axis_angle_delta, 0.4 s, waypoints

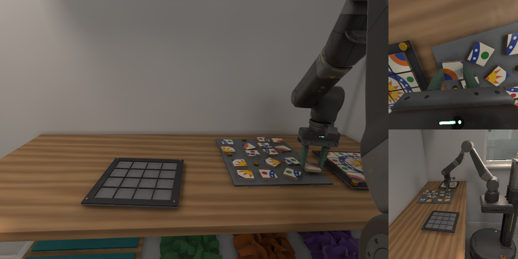R 544 -173 42, 0 0 -100, 18 98 0, 47. Base. Camera -71 276 387, 94 -7 -34, -6 -100 3

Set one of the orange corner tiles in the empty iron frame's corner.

position: 0.5 7.1 2.6; rotation: -0.04 0.02 1.00 1.3; gripper: 3.8
base: 0.0 0.0 0.0
